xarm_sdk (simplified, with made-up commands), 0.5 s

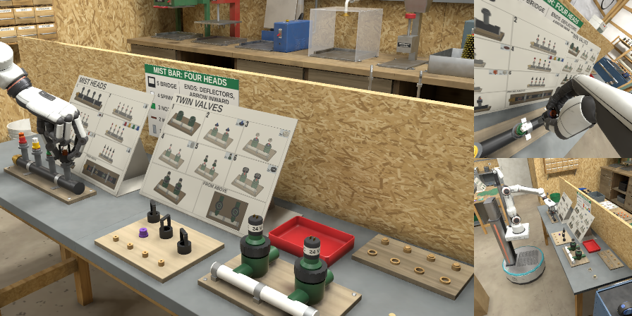R 537 67 121, 1 1 -100, 77 -64 1, 20, tips 22 47 176, 34 88 178, 9 89 178, -15 61 79, -31 59 72. Base. Camera 95 -1225 581, 59 73 -35, 77 -63 0
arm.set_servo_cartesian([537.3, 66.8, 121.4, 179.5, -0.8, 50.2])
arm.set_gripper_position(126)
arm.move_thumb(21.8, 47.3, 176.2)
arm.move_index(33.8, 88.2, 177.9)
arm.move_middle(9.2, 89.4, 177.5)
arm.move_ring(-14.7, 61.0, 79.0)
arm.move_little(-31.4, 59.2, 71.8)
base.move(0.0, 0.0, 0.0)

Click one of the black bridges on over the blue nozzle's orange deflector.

arm.set_servo_cartesian([536.4, 67.2, 116.0, 179.5, -0.8, 50.3])
arm.set_gripper_position(32)
arm.move_thumb(23.9, 75.7, 166.0)
arm.move_index(31.4, 72.7, 173.0)
arm.move_middle(8.5, 74.6, 171.6)
arm.move_ring(-15.1, 61.5, 78.6)
arm.move_little(-30.3, 58.6, 72.6)
base.move(0.0, 0.2, 0.0)
